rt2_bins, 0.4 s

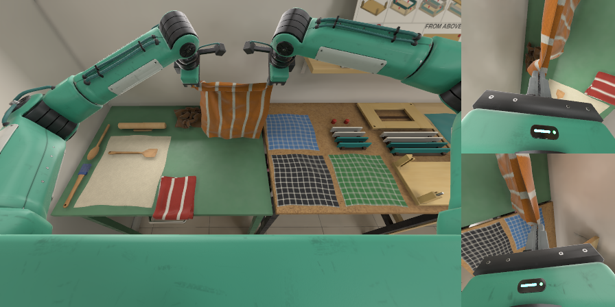R 685 -138 1147, 48 0 -88, 88 0 48, 2. L 682 118 1143, 48 0 -88, -88 -1 -48, 3. Base. Head 0 55. Camera 130 1 1506, 57 0 -82, 0 -100 0

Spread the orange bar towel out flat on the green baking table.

0 95 127 99 128 137 129 247 96 128 99 128 139 128 246 128 128 128 128 128
